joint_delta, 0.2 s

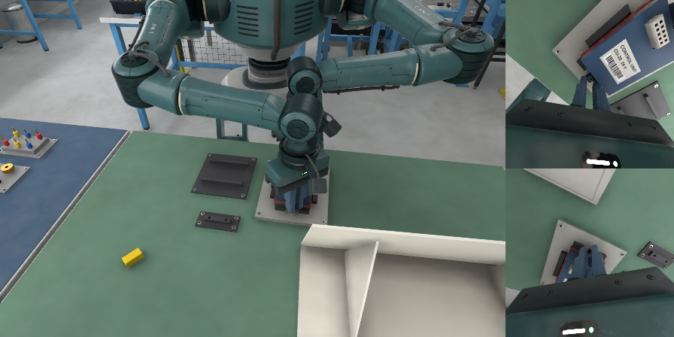R joints 81 11 -90 80 -99 87 45, 481 1 892, 1 0 -100, 42 -91 1, 9. L joints 81 22 -94 114 -100 87 -63, 345 28 892, -1 0 -100, 41 -91 0, 12. Torso joints 392. Base. Camera 910 -93 1400, -73 2 -68, 6 100 -3

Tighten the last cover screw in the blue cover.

R492508507505493500652491 L510503486501504488344488 T501 B500500500
